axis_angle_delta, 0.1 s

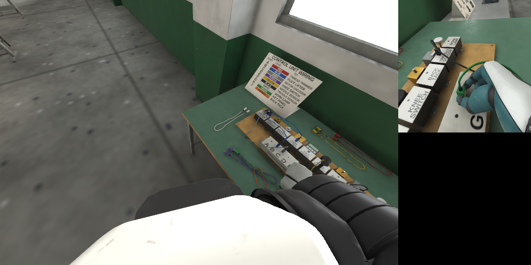R 76 -632 82, 26 -64 -72, -95 -32 -5, 1, tips 16 37 124, 15 60 126, 7 45 63, -10 43 56, -22 42 51. Base. Head -12 57. Camera 55 -20 783, 53 -11 -84, -21 -98 0

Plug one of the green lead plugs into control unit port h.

position: 0.0 0.0 -0.1; rotation: 0.92 -0.38 0.00 0.3; gripper: 0.0; thumb: 0.1 1.4 -0.5; index: 0.3 -1.6 -0.7; middle: 0.0 0.0 0.3; ring: 0.0 0.0 0.2; little: 0.0 -0.2 0.2
base: 0.0 0.0 0.0
